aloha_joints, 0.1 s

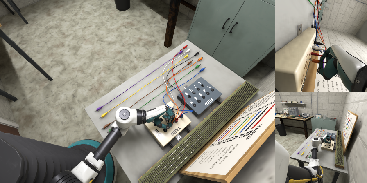R joints 13 15 68 -69 -53 26, 500 -511 80, -10 -93 -36, 96 -18 20, 0, tips 17 36 107, 19 51 108, 7 45 62, -10 43 56, -22 42 51. Torso joints 428. Base. Camera 292 -471 694, 40 25 -88, 45 -89 -5
[0.229, 0.270, 1.186, -1.207, -0.921, 0.446, 0.00, 0.017, 0.036, 0.107, 0.019, 0.051, 0.108, 0.007, 0.045, 0.062, -0.010, 0.043, 0.056, -0.022, 0.042, 0.051, 0.428, 0.000, 0.000, 0.000]

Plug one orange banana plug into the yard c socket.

[0.230, 0.276, 1.202, -1.135, -0.912, 0.405, 0.00, 0.018, 0.043, 0.104, 0.020, 0.045, 0.105, 0.007, 0.045, 0.062, -0.010, 0.043, 0.056, -0.022, 0.042, 0.051, 0.428, 0.000, 0.000, 0.000]
